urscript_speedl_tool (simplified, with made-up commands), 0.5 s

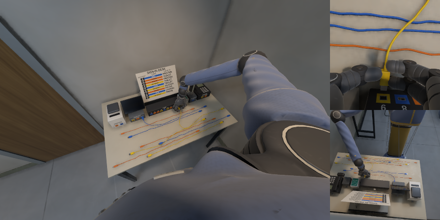R 148 915 709, -2 100 -1, -91 -2 -41, 7, tips 0 -16 158, 15 11 158, -15 16 159. Base. Camera 938, 0 79 61, 100 0 0

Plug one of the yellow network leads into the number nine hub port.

speedl(in_tool([-0.030, 0.003, 0.001, -0.04, -0.02, 0.01]), a=5)
rq_move(255)
set_thumb([0.000, 0.000, 0.000])
set_index([0.000, 0.000, 0.000])
set_middle([0.000, 0.000, 0.000])
set_base([0.000, 0.000, 0.000])
